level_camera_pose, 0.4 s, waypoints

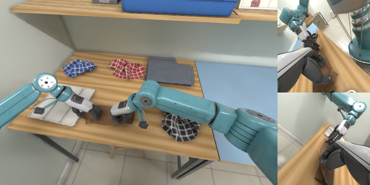R -72 495 266, 0 100 0, -97 0 22, 0, tips 15 46 121, 21 54 124, 4 56 124. L -226 501 290, 0 100 0, -100 -1 8, 44, tips 15 -17 124, 21 -76 125, 4 -76 125. Base. Head 9 49. Camera 1323, 0 75 66, 100 0 0
R482624316500600500403500522000t500500500i500500500m500500500 L444625323500600500400499508044t500500500i500500500m500500500 B500500500 E500500

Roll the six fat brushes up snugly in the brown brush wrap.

Rt502512495i499491496m500495498 L444628322500600500400499508044t500500499
